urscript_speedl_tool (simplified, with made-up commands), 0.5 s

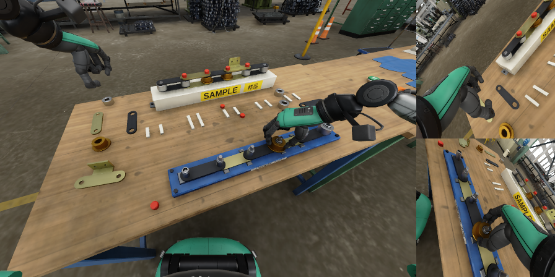R 221 345 271, -1 100 0, -91 -1 42, 35, tips 15 21 124, 24 71 125, 6 71 125, -10 43 56, -22 42 51. L -303 206 388, -1 100 1, 0 1 -100, 29, tips 16 -16 107, 16 -77 107, 6 -43 74, -10 -40 66, -21 -39 60. Base. Head 0 40. Camera 390, 0 77 64, 100 0 0

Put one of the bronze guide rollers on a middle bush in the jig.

right: speedl(in_tool([0.000, 0.000, 0.000, 0.00, 0.00, 0.00]), a=5)
right: rq_move(108)
right: set_thumb([-0.002, -0.035, 0.004])
right: set_index([0.001, 0.031, 0.002])
right: set_middle([0.000, 0.033, 0.003])
right: set_ring([0.001, -0.004, 0.011])
right: set_little([0.000, -0.002, 0.008])
left: speedl(in_tool([0.000, 0.000, 0.000, 0.00, 0.00, 0.00]), a=5)
left: rq_move(177)
left: set_thumb([0.000, 0.000, 0.000])
left: set_index([0.000, 0.000, 0.000])
left: set_middle([0.000, 0.000, 0.000])
left: set_ring([0.000, 0.000, 0.000])
left: set_little([0.000, 0.000, 0.000])
set_base([0.000, 0.000, 0.000])
set_head([0.00, 0.00])
